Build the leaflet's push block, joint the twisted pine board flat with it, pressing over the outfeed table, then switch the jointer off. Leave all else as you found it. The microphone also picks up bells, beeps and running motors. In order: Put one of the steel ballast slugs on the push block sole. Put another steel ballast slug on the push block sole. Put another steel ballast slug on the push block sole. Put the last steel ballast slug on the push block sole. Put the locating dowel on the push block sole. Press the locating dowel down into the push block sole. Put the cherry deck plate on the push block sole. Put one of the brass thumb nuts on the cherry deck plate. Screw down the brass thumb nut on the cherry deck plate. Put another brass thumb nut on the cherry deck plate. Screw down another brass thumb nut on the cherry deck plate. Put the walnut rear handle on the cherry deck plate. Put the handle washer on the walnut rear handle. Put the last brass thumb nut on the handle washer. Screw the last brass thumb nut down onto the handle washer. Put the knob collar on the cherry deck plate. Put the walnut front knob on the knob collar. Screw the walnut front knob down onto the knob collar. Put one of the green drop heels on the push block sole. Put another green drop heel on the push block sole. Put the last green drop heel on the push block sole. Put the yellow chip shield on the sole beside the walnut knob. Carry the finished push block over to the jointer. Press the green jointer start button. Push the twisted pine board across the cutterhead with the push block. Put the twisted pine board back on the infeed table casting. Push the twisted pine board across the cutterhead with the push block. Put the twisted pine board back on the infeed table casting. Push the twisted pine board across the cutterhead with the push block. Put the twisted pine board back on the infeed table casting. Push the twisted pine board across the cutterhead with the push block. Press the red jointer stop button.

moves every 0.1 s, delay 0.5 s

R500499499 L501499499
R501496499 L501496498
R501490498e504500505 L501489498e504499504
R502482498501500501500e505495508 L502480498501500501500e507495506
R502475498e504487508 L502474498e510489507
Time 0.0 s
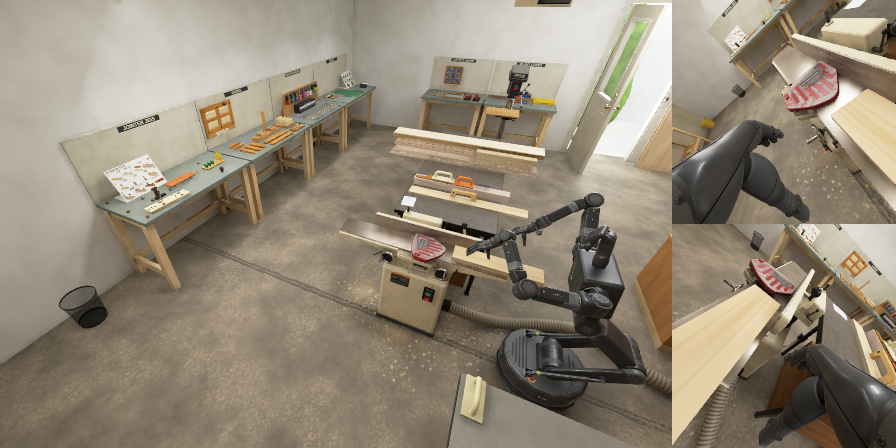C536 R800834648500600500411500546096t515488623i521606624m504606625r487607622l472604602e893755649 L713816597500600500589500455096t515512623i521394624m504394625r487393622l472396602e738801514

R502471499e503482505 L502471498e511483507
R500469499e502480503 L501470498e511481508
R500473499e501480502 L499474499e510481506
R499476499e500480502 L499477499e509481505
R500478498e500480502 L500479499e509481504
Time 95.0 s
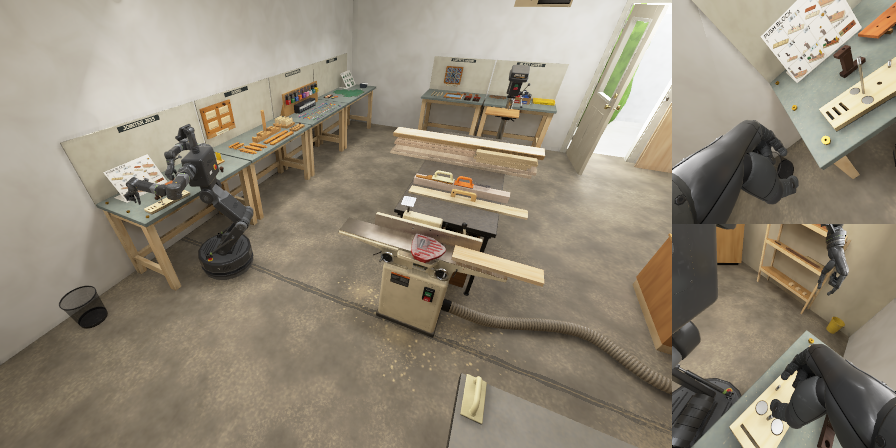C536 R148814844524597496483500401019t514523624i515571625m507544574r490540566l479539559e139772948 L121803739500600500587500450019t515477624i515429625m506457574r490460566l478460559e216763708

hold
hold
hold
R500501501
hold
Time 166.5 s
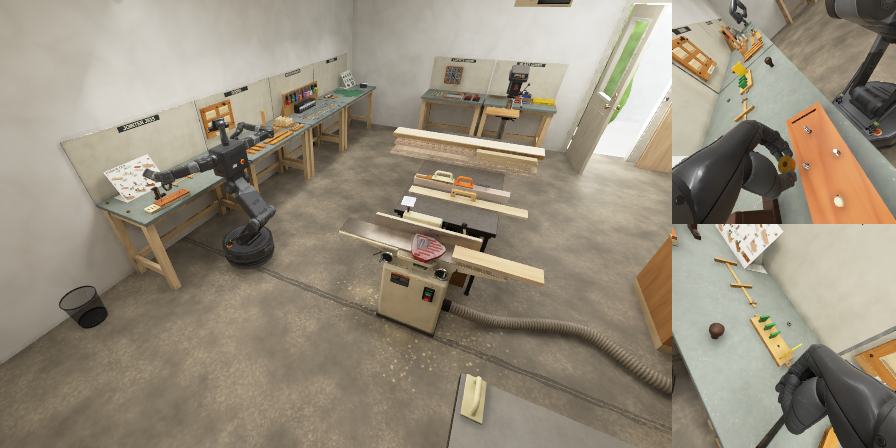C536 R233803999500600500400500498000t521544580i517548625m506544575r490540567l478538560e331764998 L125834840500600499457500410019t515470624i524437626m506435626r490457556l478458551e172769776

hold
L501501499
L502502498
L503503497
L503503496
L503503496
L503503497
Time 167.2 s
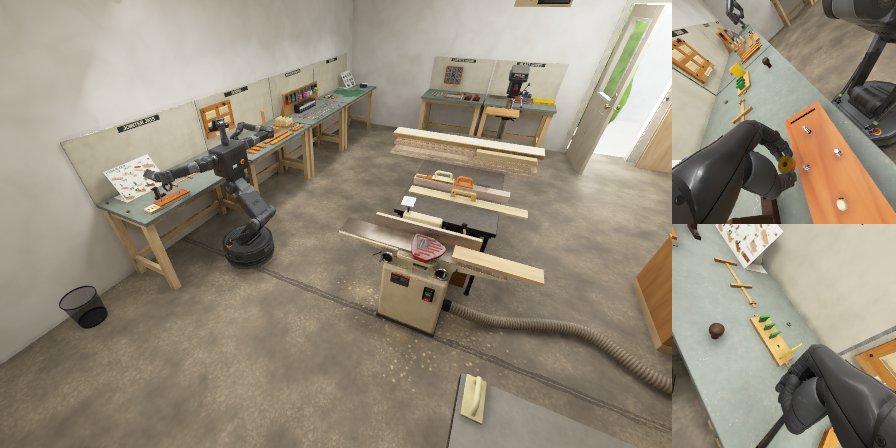C536 R233803999500600500400500498000t521544580i517548625m506544575r490540567l478538560e331765998 L125834841500600500456500410019t515470624i524437626m506435626r490457556l478458551e171769777

L504503497
L503504497
L502505498
L501505499
L500504499
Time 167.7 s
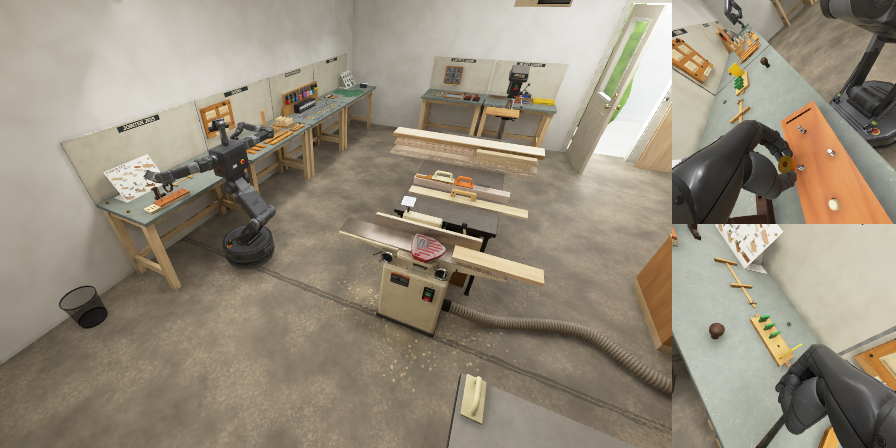C536 R233803999500600500400500498000t521544580i517548625m506544575r490540567l478538560e331765998 L127836839500600500457500410019t515470624i524437626m506435626r490457556l478458551e172770775

L500504500
L499503500
L499504500
L499504500
L500505500
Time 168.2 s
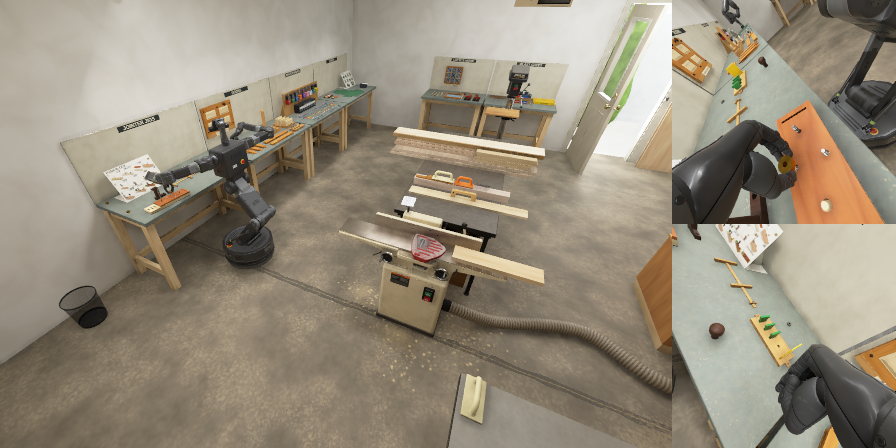C536 R233803999500600500400500498000t521544580i517548625m506544575r490540567l478538560e331765998 L128838838500600500456500410019t515470624i524437626m506435626r490457556l478458551e173770774

L500505500
L499504500
hold
L500499500
hold
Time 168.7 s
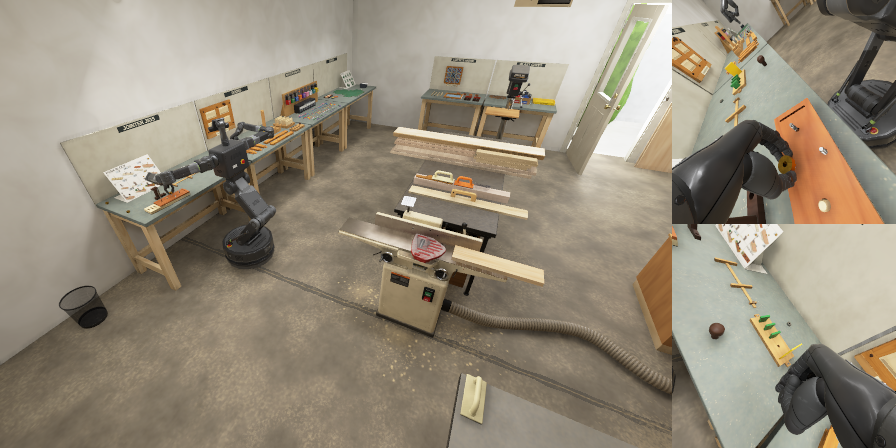C536 R233803999500600500400500498000t521544580i517548625m506544575r490540567l478538560e331765998 L128841838500600500457500410019t515470624i524437626m506435626r490457556l478458551e173771775

L499500500
hold
hold
hold
L499500500500522500500t501481494i499509497m500510496
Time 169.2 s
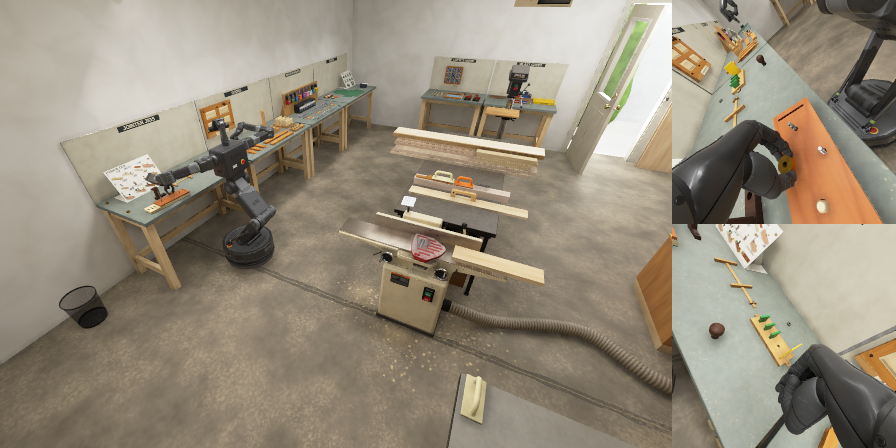C536 R233803999500600500400500498000t521544580i517548625m506544575r490540567l478538560e331765998 L129842838500600500457500410019t515470624i523437626m506435626r490457556l478458551e173771775

L499500500500543501500t501479493i499510496m500511495
L499500500500555500500i499511496m500512495
L499500501499555500500t501484495i499508498m500509497e471500537
L499500501499555500500t500494499i499502500m500503500
L500500500499548500500t500501500i499499500m500499500
L500500500500511500500i499499500m500498500e495497508
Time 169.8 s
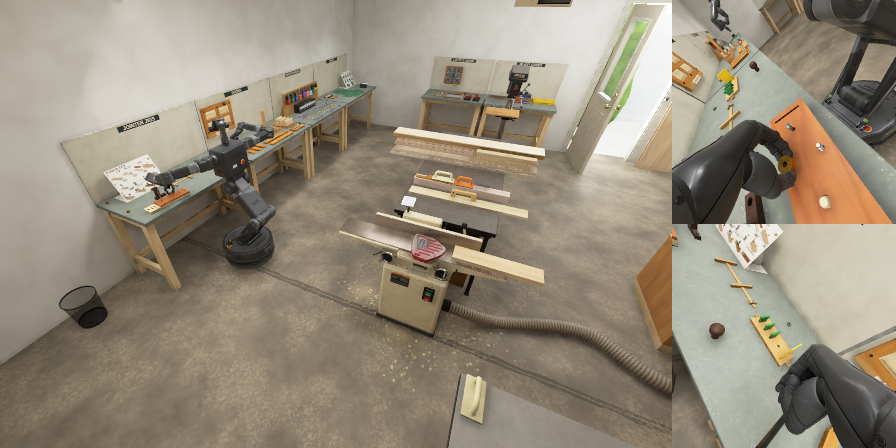C536 R234802999500600500400500498000t521544580i517548625m506544575r490540567l478538560e331765998 L128842838500600500441500420018t515470624i524437625m506435626r490457556l478458551e171771776

L500500500500471500500t499501500i500498500m500497500
L500500499500446500500t499501500i500497500m500497500
L500500498500441500500t500504500i500496500m500496500
L500499499500441500500m500498500
L500499500501441500500r500501502l500501501
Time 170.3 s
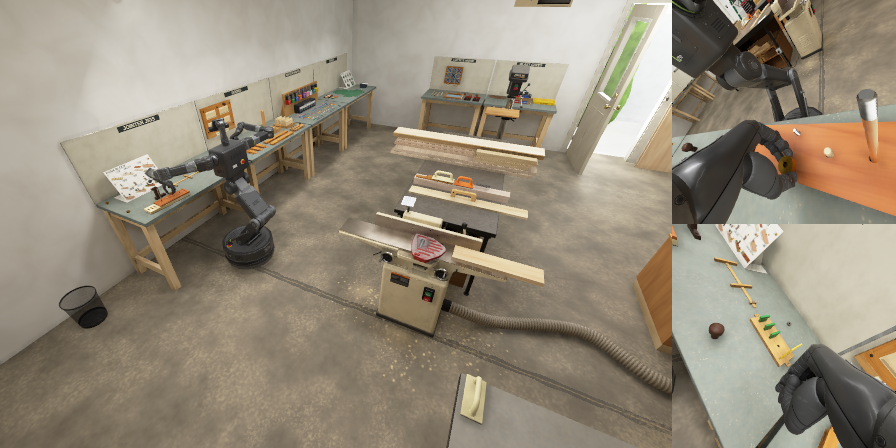C536 R233803999500600500400500498000t521544580i517548625m506544575r490540567l478538560e331765998 L128842838500600500400500493021t516472625i524436625m506435626r490457556l478458551e159772793

L500499500501441500500t500500499r500502504l500501503
L500499500501441500500r500503505l501502506
L501499500501447501500r500502506
L501499501500455501500r500500504l501500502
L500499501500460500500r500500504l500500502
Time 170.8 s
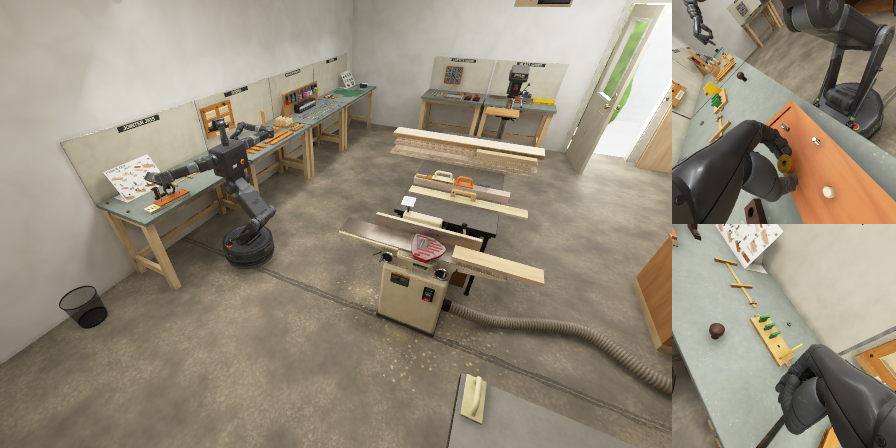C536 R233803999500600500400500498000t521544580i517548625m506544575r490540567l478538560e331764998 L128842838500600499436499423029t515475625i524432626m506430626r490457556l478458551e169772780

L499499501500462500500r500500502
L499499501501464500500r500500502
L500499501501465500500l501500502
L500500501500464500500r500500501
L499500501500464500500
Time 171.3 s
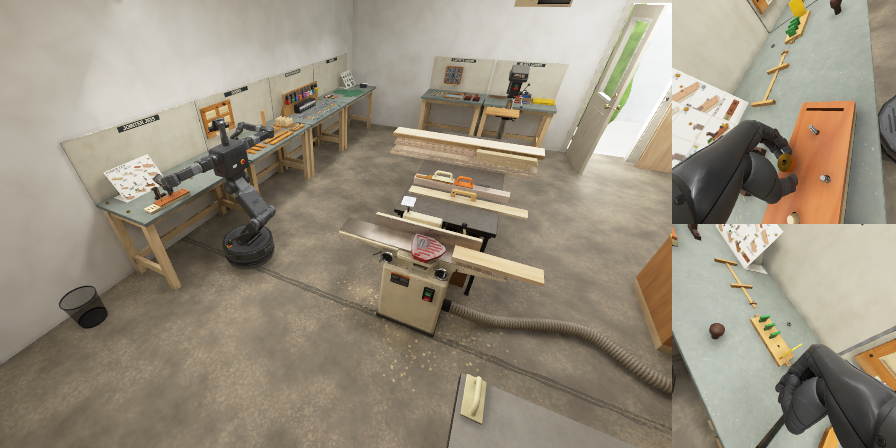C536 R233802999500600500400500498000t521544580i517548625m506544575r490540567l478538560e331764998 L129842838500600499530499405029t515475624i524431626m506430626r490459563l479460556e186771765

L498500501500463500500
L498500500500459500500t500496501i500506500m501506500
L497499501500453501500t500500501m501506499
Re500500499 L497499502500461501500t501500500i500506499m500506499e473501517
L497499502500496500500i500507499m500506499
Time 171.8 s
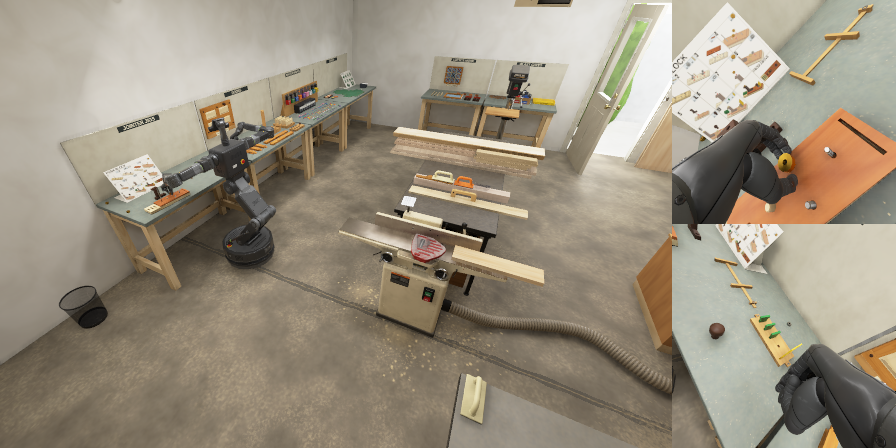C536 R233802999500600500400500498000t521544580i517548625m506544575r490540567l478538560e331764998 L129842838501600500580499440030t515475624i524431626m506430626r490460565l479461559e191770762

L498499500499530500500i500506500m500505500
L500500497499543500500m500504500
L499500497500542500500i500504500m500504500
L498500498501539500500i500506500m499500500
L498500499501537500500t500492499i499504499m500503499
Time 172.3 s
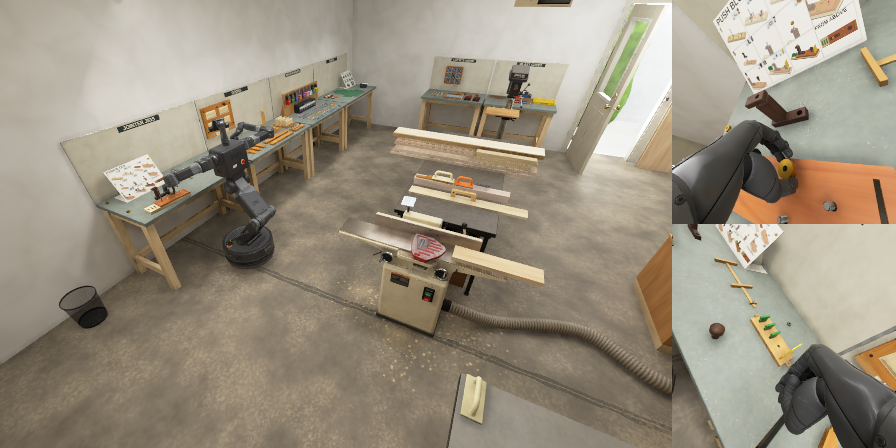C536 R233803999500600500400500498000t521544580i517548625m506544575r490540567l478538560e331764998 L129842838500600501600500501026t514479625i524437625m506437625r490460566l479461559e182772767

L498500499500536500500t501483496i498507496m500506497r500500498l500500498
L498500499500535500500t501476493i497511494m500510495r500500497
L497500499500536500500t500477494i497513495l501500497
L496499499501538500500i497514495r500500497
L496499499501540500500r500500497l501499498
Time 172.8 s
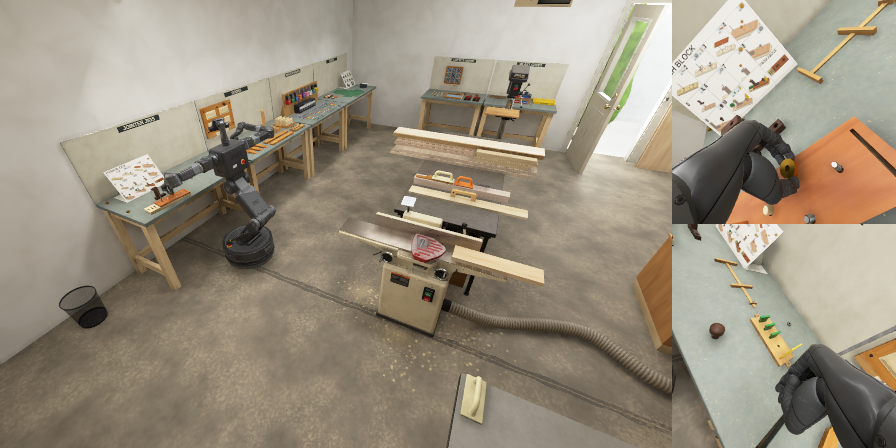C536 R234802999500600500400500498000t521544580i517548625m506544575r490540567l478538560e331764998 L129842838500600500579499438022t516479625i525443627m506441625r490460566l479461559e190771762

L496499499501543500500l500500498
L495500498501551501500t497479494i497515494m499510496r500500497l500500498e467500523
L495500498501557500500e462499530
L495499499501560500500r500499497l500499498e460499536
L496500499500560500500e462501539
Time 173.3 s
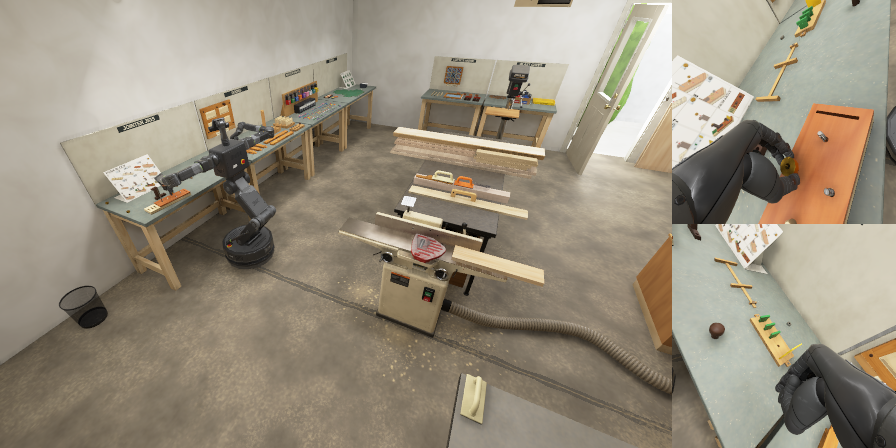C536 R234803999500600500400500498000t521544580i517548625m506544575r490540567l478538560e331764998 L129842838501600499528499404019t519475624i524441626m507442625r490460562l479461556e187771764

L496499499501561500500e465499541
L496500500501560500500t499489497i498509497m500506497
L497500500500560500500t501499500i500501500m500501500r500501501l500501501
L497499501500539500500t501501500i500499500m500499500
L497500501500496500500t500502500i499499500
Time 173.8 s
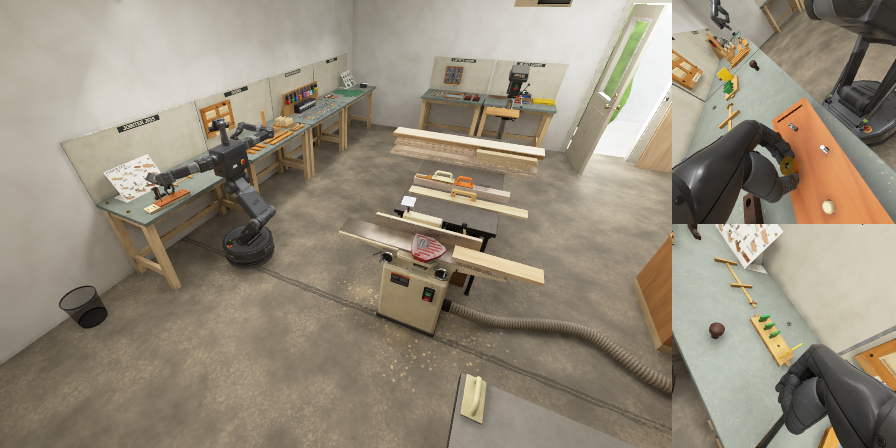C536 R233803999500600500400500498000t521544580i517548625m506544575r490540567l478538560e331765998 L129842838500600499441500419019t517474624i525441626m506441625r491459558l479460553e172771776

L497500500500460500500t499502500i499500499m500499499e513499479
L498500499501444500500t500503500i499500499m500498499
L499499499501440500500t499504500i499493499m500492499r500500502l500500502
L499499500501440500500t498501500i499493499m500492500l500500503
L500499500501440500500t498498500i498494499m500495500r499499504l500500503
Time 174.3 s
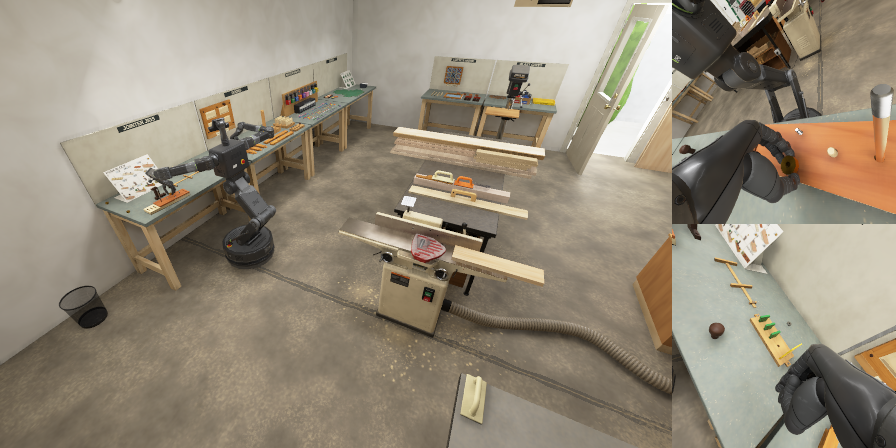C536 R233803999500600500400500498000t521544580i517548625m506544575r490540567l478538560e331765998 L129842838500600500400500490022t518475624i526438627m507439626r491460558l479460553e159771793

L500499501501439501500t498497500i499499500r500500504l500500503
L500498501501443501500t499497500r500500504
L500499501501450501500r500500502
L499499500501458500500i500501500r500500502l501500501
L499500501501461500500l501500501
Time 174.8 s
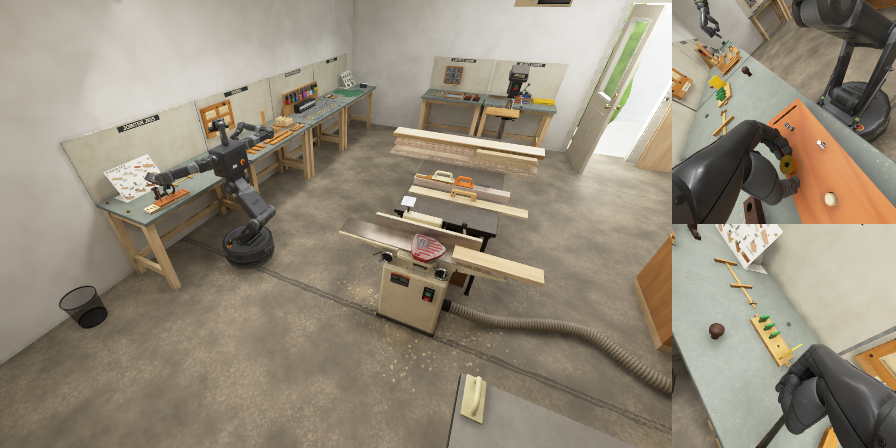C536 R233802999500600500400500498000t521544580i517548625m506544575r490540567l478538560e331765998 L128842838500600499451499413033t516479624i525430625m507431625r491460560l478460555e170772778

L499500501501463500500
L500499501501464500500l500501501
L500499501500465500500
L499500501500464500500l500500501
L498500501500463500500
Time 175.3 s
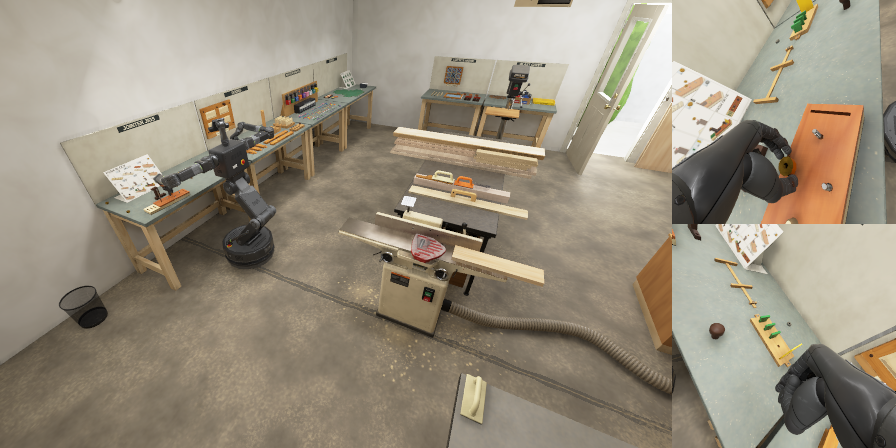C536 R233802999500600500400500498000t521544580i517548625m506544575r490540567l478538560e331765998 L128842838500600499535499406030t515476624i524431626m507430625r490460565l479460558e186771764

L498500501500462500500t500498500i500502500m500501500
L498500500500457500500t500495500i500506500m500505500
L498499500500451500500e469499519
L498499501500460501500t500495500i500506500m500505500
L498499501499478501500t500501500i500506500m500500499
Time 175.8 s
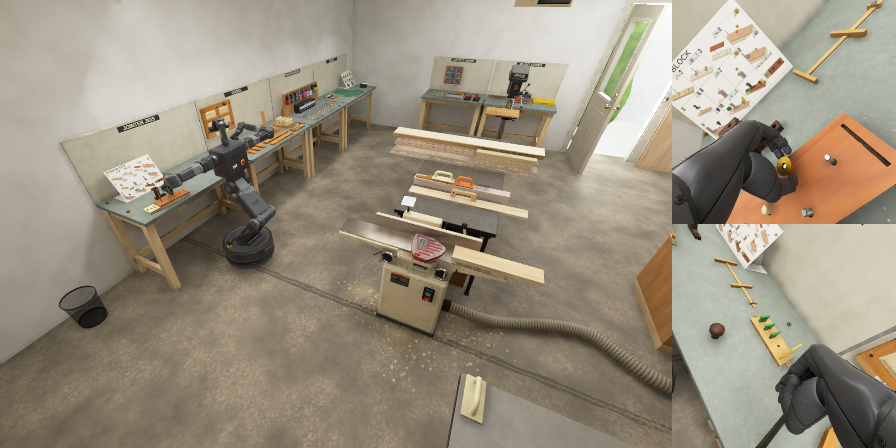C536 R233802999500600500400500498000t521544580i517548625m506544575r490540567l478538560e331765998 L129842838500600500583499444030t515476624i524431626m507430625r490460566l479461560e191771762

Lt500494498i499503499m499503498l500500499
Lt501486496i499505498m499507497r500500498l500500497
Lt501484496m499508498r500500497l501500497
L500500499500505500500t501486496i499506498
L499500499500523499500t501485495i499507497m500508497r500500497l501499498
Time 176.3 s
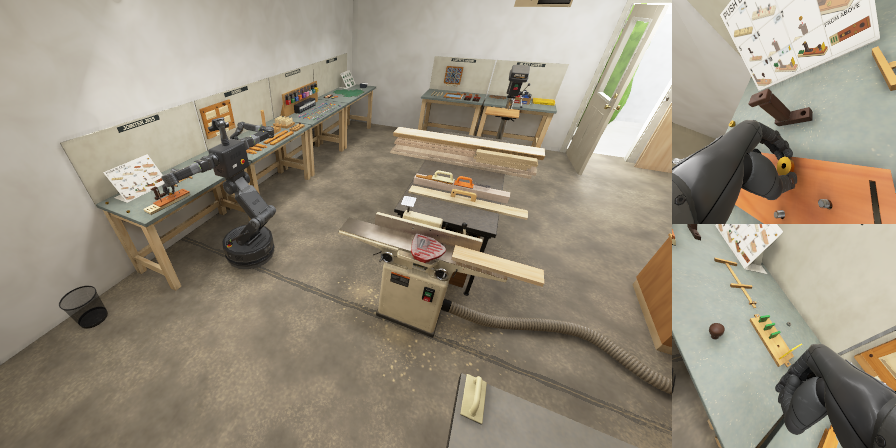C536 R233803999500600500400500498000t521544580i517548625m506544575r490540567l478538560e331764998 L128842838499600500600501510022t515472625i524437626m507433626r490460566l479461560e181771768

L499500499500541499500t501482494i499508497m500510496r500500497l500500498
L499500498501546500500l500500498
L499499498501542500500t499481494r500500497l500500498
L498499499500539500500i498506498l500499498e514501492
L497500500500537501500
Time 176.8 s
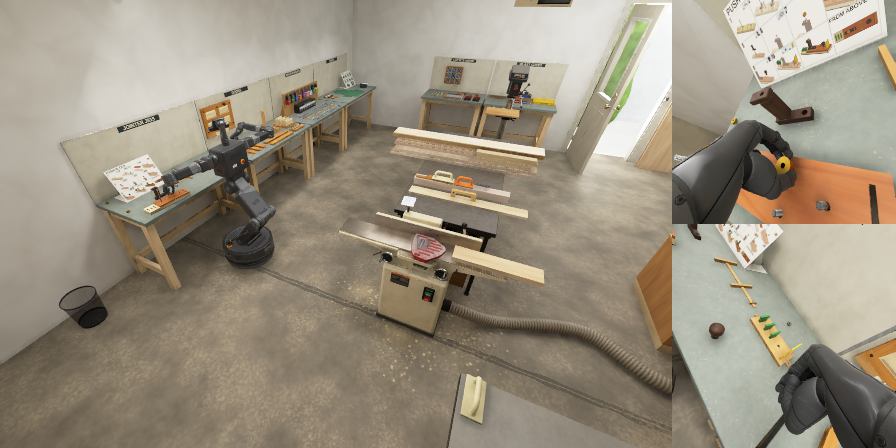C536 R233803999500600500400500498000t521544580i517548625m506544575r490540567l478538560e331764998 L129842839500600500600500507018t516469624i524439625m506434625r490460563l479461557e179771769

L497499499501536501500r499499498l500499498
L496499499501535500500
L496500500501536500500
L495500500501538501500t497481493r500499499l500499499
L495499501501540501500
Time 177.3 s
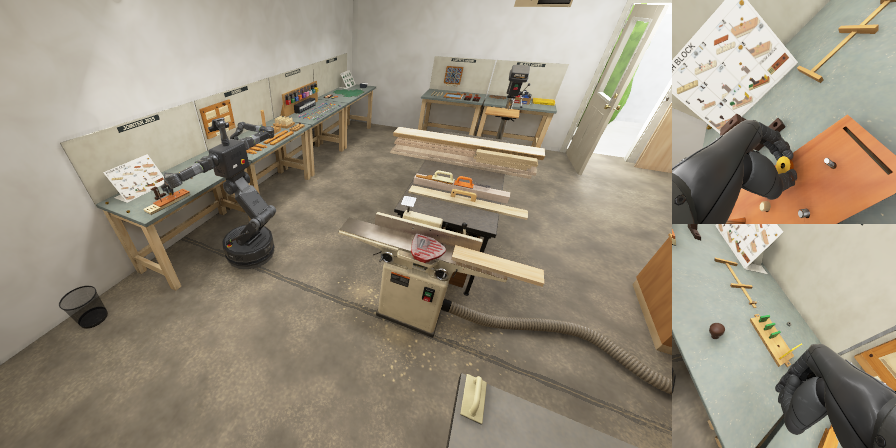C536 R234803999500600500400500498000t521544580i517548625m506544575r490540567l478538560e331764998 L129842838501600499579498439016t517469624i524440624m506435625r491460559l479460553e190771762

Re501500498 L495499501501543501500e474498516
L495499502501550500500t496481493r500499499
L495499502501557500500
L496500503501560500500
L498499503501561500500e460500540
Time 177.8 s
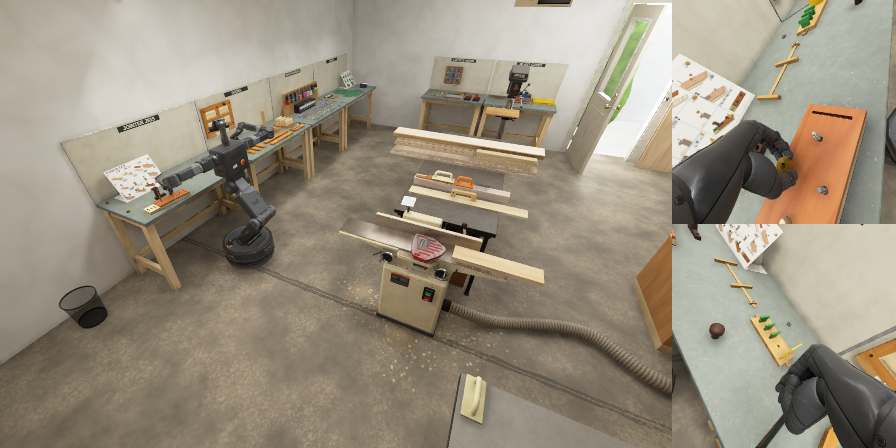C536 R234802999500600500400500498000t521544580i517548625m506544575r490540567l478538560e331765998 L130842837501600499529499404017t517469624i523440624m506435624r490459557l478458552e188771764

L498499504500560500500
L499499505500561500500t498488496i500503499m500505498r500499500
L499499505500560500500t500498500i500501500m500501500r500499500e473500539
L500499506500543499500t499500500i500499500m500499500r500501500e483497528
L501499505500502499500t499500500i500498500m500497500r500501500e498498504
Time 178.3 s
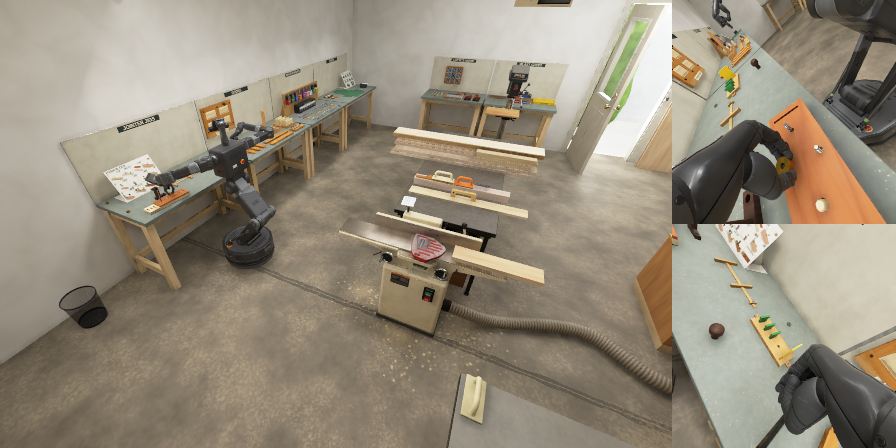C536 R233802999500600500400500498000t521544580i517548625m506544575r490540567l478538560e331765998 L128842837500600500443500418017t516469624i523441624m506435625r490458556l478458551e172771776

L501500504500464500500t497500499i499498500m500497500e512501481
L501500502500445500500t496500499i499498499m500496500e522502467
L501499500501440500500t497500499i500498500m500498500
L500499500501440500500i500498500m500501500
L500499500501441500500t500498499
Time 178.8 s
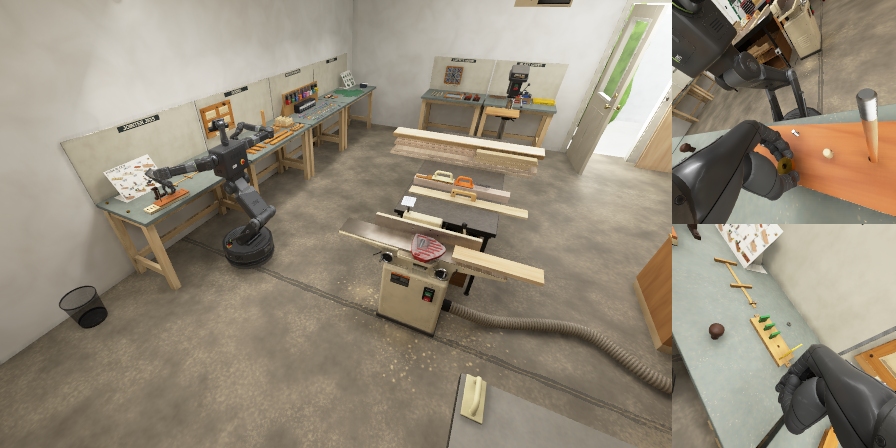C536 R233802999500600500400500498000t521544580i517548625m506544575r490540567l478538560e331765998 L128842837500600500400500490020t520472625i524439625m505435624r490458556l478458551e159771793

L501499500500441500500t500497499
L501499500500442501500t501497500
L500499501501450501500t501499500
L500499501501456501500
L499499500501461500500
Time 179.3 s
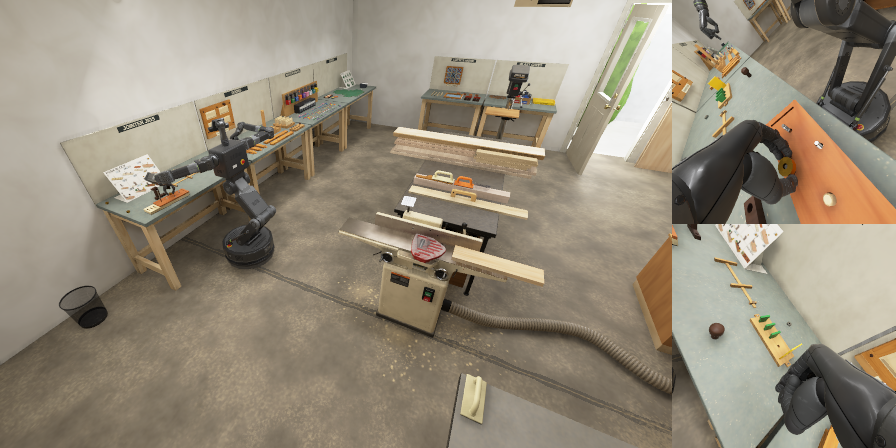C536 R233802999500600500400500498000t521544580i517548625m506544575r490540567l478538560e331765998 L128842838500600499449499414027t515476624i523436624m506432624r490458556l478458551e169771779

L499499501500464500500
L500500501500465500500
L500500501500465500500i500501500
L499500500500464500500
L499500499500463500500
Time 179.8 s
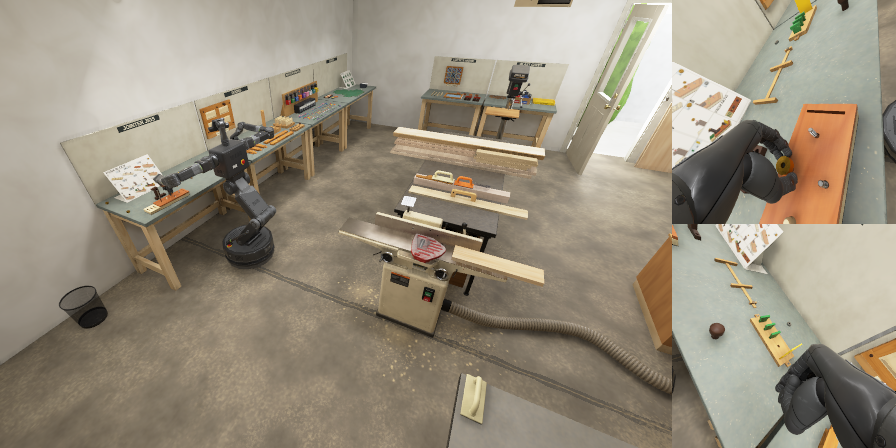C536 R233802999500600500400500498000t521544580i517548625m506544575r490540567l478538560e331765998 L129842838500600499528499404024t516473623i523436625m505433624r490458556l478458551e186771764

L499500499500463500500t499502501i500498501m501500500r500500502l500501502
L498500499500458500500t499498501r500501510l501503508
L498500499500452500500e470500518
L498500500500466501500t500496500
L498499500500503500500t500495500m500501500l500500502
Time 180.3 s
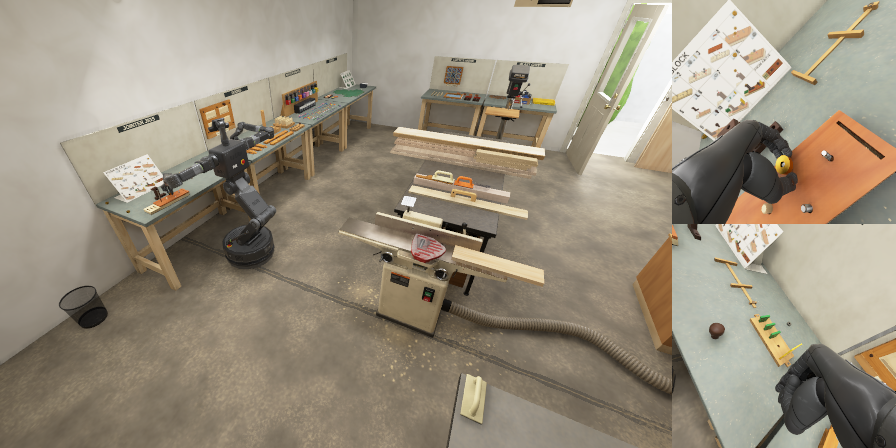C536 R233803999500600500400500498000t521544580i517548625m506544575r490540567l478538560e331765998 L129842838500600499582499442025t516473623i524436625m506431625r490458556l478458551e191771762

L500501499500535499500
L501499498500544500500t500496500
L500499499500541501500t500496500
L499499500501538500500t500498499i500504499m500502499
L498499501501536500500t500491497i499509498m499507498r500500498l500500498
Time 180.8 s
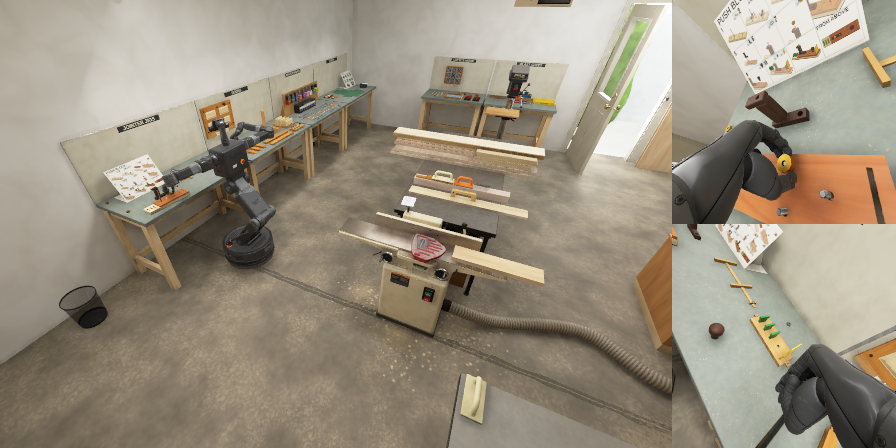C536 R233803999500600500400500498000t521544580i517548625m506544575r490540567l478538560e331765998 L128842838500600500600500500025t515471624i524433626m507430625r490459566l479461559e182771767

L498499500501535500500t501483494i499512497m499511497r500500497l501500497
L498499500501534500500t502480493i498511497m500511497
L498499500500536500500t502479492r500500497l501499497
L498499501500537501500t501479492m500510496r500500497
L498499502501539501500l500500498
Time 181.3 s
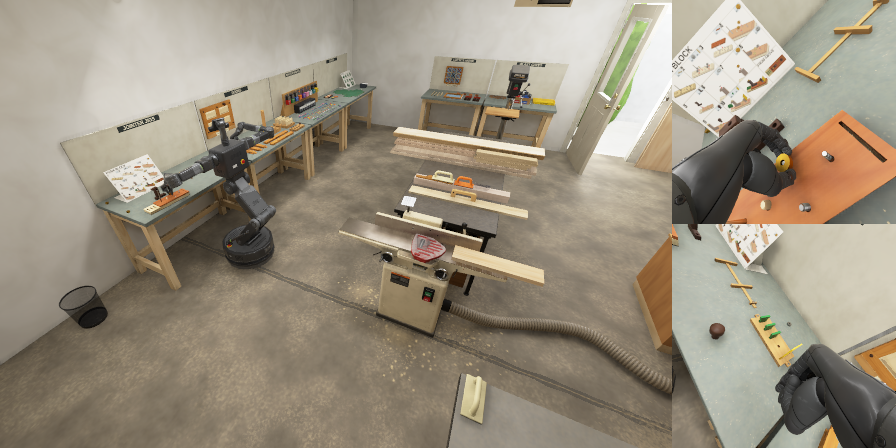C536 R233802999500600500400500498000t521544580i517548625m506544575r490540567l478538560e331765998 L129842838501600499577499436021t515468624i524433626m506429625r490459566l479461560e190771762

L498498502501544500500r500500497l500500498
L498498503500552500500e464499525
L498499503500558500500r500500497l500499498
L499498504500561500500t499480493m501509497l500499498
L500498504500560499500e460500541
